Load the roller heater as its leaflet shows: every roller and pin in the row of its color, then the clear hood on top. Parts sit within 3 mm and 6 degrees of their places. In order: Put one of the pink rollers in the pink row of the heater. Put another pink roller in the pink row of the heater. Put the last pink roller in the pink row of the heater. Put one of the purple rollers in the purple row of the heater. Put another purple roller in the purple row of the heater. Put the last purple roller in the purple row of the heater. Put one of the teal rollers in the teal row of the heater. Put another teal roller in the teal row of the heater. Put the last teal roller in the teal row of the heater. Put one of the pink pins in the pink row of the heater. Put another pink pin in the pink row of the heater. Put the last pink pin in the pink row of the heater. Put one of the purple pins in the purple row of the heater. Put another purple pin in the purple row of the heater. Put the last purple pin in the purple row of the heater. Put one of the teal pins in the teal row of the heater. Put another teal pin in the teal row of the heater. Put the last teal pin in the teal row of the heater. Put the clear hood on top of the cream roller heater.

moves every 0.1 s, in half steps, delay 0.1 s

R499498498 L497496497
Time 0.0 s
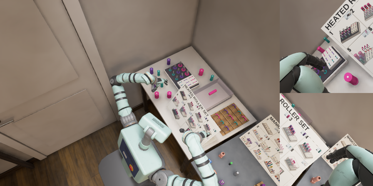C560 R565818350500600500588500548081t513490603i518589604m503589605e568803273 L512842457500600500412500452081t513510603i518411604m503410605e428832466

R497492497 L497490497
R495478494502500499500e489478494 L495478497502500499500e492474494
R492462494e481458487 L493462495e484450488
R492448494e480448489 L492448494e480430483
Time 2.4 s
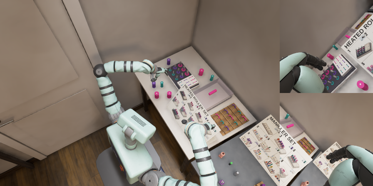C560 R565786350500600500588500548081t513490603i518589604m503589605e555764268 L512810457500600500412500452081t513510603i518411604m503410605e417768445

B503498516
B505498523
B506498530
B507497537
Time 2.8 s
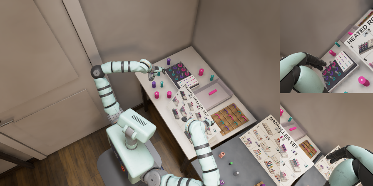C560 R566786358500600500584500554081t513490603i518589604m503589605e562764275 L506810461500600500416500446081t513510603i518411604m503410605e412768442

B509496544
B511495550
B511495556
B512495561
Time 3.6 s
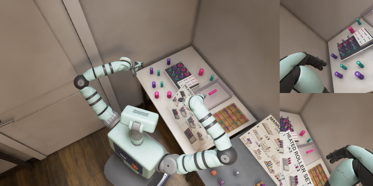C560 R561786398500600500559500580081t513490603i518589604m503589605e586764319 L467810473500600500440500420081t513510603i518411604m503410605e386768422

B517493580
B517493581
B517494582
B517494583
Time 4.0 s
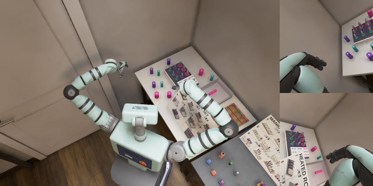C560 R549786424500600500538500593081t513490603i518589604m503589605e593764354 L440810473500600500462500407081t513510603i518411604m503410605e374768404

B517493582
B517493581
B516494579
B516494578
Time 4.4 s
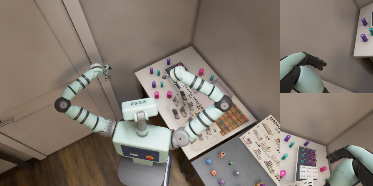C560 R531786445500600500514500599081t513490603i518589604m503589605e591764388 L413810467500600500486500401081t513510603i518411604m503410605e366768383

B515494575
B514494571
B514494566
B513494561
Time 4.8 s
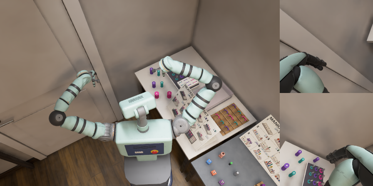C560 R511786460500600500492500600081t513490603i518589604m503589605e582764418 L391810455500600500508500400081t513510603i518411604m503410605e364768363

B512495557
B510496551
B509496544
B508497538
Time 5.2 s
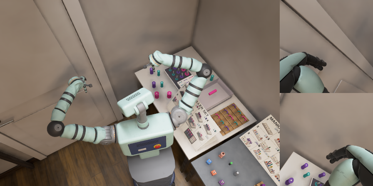C560 R495786468500600500476500597081t513490603i518589604m503589605e572764437 L378810444500600500524500403081t513510603i518411604m503410605e365768349

B506498531
B505498524
B503498516
B502499509
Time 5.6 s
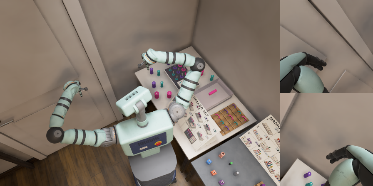C560 R486786471500600500468500595081t513490603i518589604m503589605e566764446 L372810438500600500531500405081t513510603i518411604m503410605e366768342

hold
hold
hold
E494501
E476503
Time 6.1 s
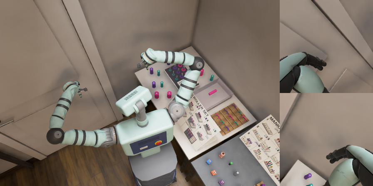C560 R486786471500600500468500595081t513490603i518589604m503589605e565764447 L371810438500600500532500405081t513510603i518411604m503410605e367768342

E447507
E414511
E384515
E363517
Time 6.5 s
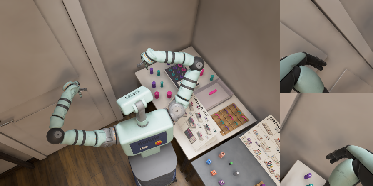C560 R486786471500600500468500595081t513490603i518589604m503589605e565764447 L371810438500600500532500405081t513510603i518411604m503410605e367768342

E352519
E352519
E363518
E384515
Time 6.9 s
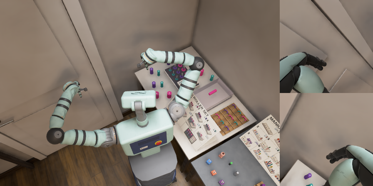C560 R486786471500600500468500595081t513490603i518589604m503589605e565764447 L371810438500600500532500405081t513510603i518411604m503410605e367768342

E414511
E449506
hold
hold
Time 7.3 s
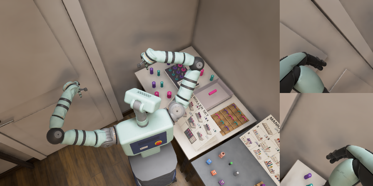C560 R486786471500600500468500595081t513490603i518589604m503589605e565764447 L371810438500600500532500405081t513510603i518411604m503410605e367768342

hold
hold
hold
hold
R510522496500514500500t500502501i500498501m500497500
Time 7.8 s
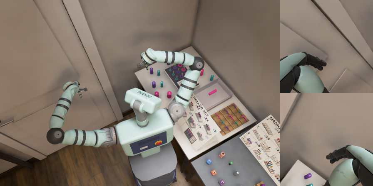C560 R486786471500600500468500595081t513490603i518589604m503589605e565764447 L371810438500600500532500405081t513510603i518411604m503410605e367768342

R517552497500528500500t500508501i500492501m500492500
R518578495500540500500t500511501i500489501m500488500
R519594497500550500500t500512500i500488500m500488500
R519600497500554500500t500507500i500495500m500497500
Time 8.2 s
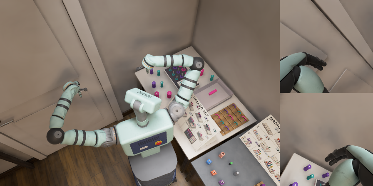C560 R490802471500600500497500600065t513500605i518578606m503578605e565767449 L371810438500600500532500405081t513510603i518411604m503410605e367768342

R518602496500556500500t500511501i500494501m500496500
R520604494500556500500t500503500i500498500
R521604496500554500500t500503500i500497500m500495500
R521602496500554500500m500496500
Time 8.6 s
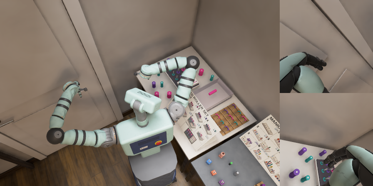C560 R494826470500600500538500592054t513507605i518573606m503574605e558772456 L371810438500600500532500405081t513510603i518411604m503410605e367768342

R521602496500556500500t500510499i500495500m500496500
R521602496500556500500t501523496i500486499m500492499
R519602497500554500500t500502500i500499500m500498500
R521602496500554500500t500491500i500504499m500502500
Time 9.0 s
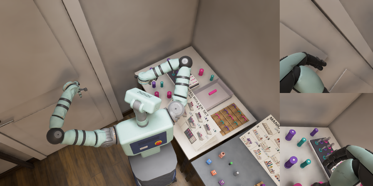C560 R498849470500600500573500569032t513521603i518564605m503568605e550784464 L371810438500600500532500405081t513510603i518411604m503410605e367768342

R521602496500554500500i500508500e474564526
R521604496501554502500e478568521
R521598496501554502500t500497500i500501500
R517578497500542500500
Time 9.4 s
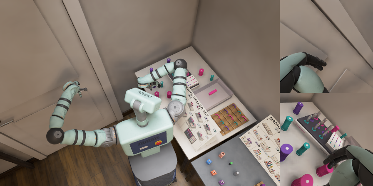C560 R502873469500600500594500533052t513507604i518572605m503572605e546800469 L371810438500600500532500405081t513510603i518411604m503410605e367768342

R512552497500528500500
R508524497501514502500
R503504498
hold
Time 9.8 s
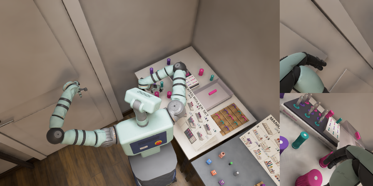C560 R504880469500600500598500520052t513507604i518571605m503572605e546806470 L371810438500600500532500405081t513510603i518411604m503410605e367768342

R501498497500500500500
R502502499
R503530501
R502556503
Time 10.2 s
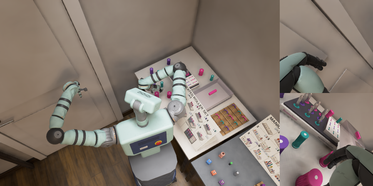C560 R504883469500600500598500520052t513507604i518571605m503572605e545808470 L371810438500600500532500405081t513510603i518411604m503410605e367768342

R501546502
R502520499
hold
hold
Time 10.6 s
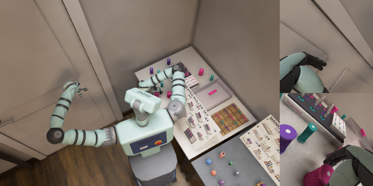C560 R504890470500600500598500520052t513507604i518571605m503572605e544813470 L371810438500600500532500405081t513510603i518411604m503410605e367768342

Rt500504500i500497500m500497500
R502498499t500506500i500495500m500495500
Rt500506500i500495500
Rt500505500i500495500m500495500
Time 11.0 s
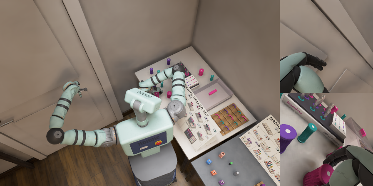C560 R504890470500600500598500520044t513512604i518567605m503568605e544813470 L371810438500600500532500405081t513510603i518411604m503410605e367768342

Rt500504500i500495500m500495500
Rt500504500i500495500m500495500
Rt500504500i500495500m500495500
Ri500495500m500495500
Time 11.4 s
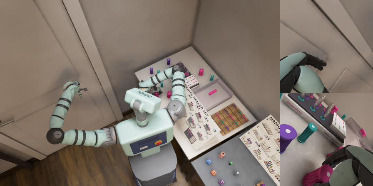C560 R504890470500600500598500520034t513516604i518562605m504563605e544813470 L371810438500600500532500405081t513510603i518411604m503410605e367768342

Rt500499500i500495500m499500500
Rt500502500i500499500m500499500
Rt500508499i500497499m500498499
Rt501514498i500495499m501496499
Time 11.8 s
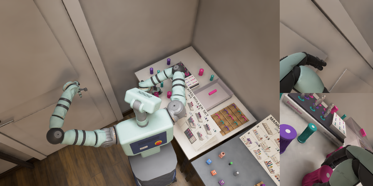C560 R504890470500600500598500520033t513516604i518560605m503562605e544813470 L371810438500600500532500405081t513510603i518411604m503410605e367768342

Rt500510498i500496499m500497499
Rt500510498i500494499m500496499
Rm500495499
R503496498
hold
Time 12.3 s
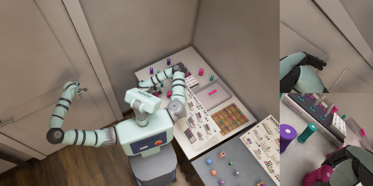C560 R504890470500600500598500520031t513517604i518560605m503562605e544813470 L371810438500600500532500405081t513510603i518411604m503410605e367768342

R502496499t501510498
Rt501511498i499493499
hold
hold
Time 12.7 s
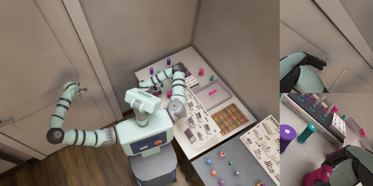C560 R504890470500600500598500520031t513517604i518559605m503561605e544813470 L371810438500600500532500405081t513510603i518411604m503410605e367768342

R522484512500492500500t500512498i500493498
R542470526500482500500
R549466528500478500500t501513498i500492498m500495499
R547466530500480500500t501514497e553468486
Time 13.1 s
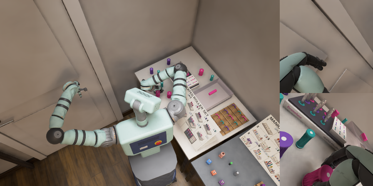C560 R509886473500600500596500529031t513517604i518559605m503561605e552806469 L371810438500600500532500405081t513510603i518411604m503410605e367768342

R547468530500480500500
R548468531502478499500
R545468531502478499500m501494498
R548464531500478500500
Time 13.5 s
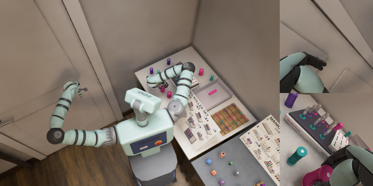C560 R519879481500600500590500544030t513517604i518559605m503561606e564799464 L371810438500600500532500405081t513510603i518411604m503410605e367768342

R565454544500470500500
R585442556500462500500
R592436560500460500500
R596442562502460499500
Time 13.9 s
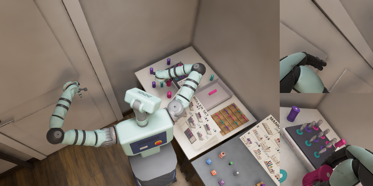C560 R535869491499600499576501565030t513517604i518559605m504561605e582791451 L371810438500600500532500405081t513510603i518411604m503410605e366768342

R598462566502458499500
R600484569502458499500
R604496572502458499500
R600500569503460501500
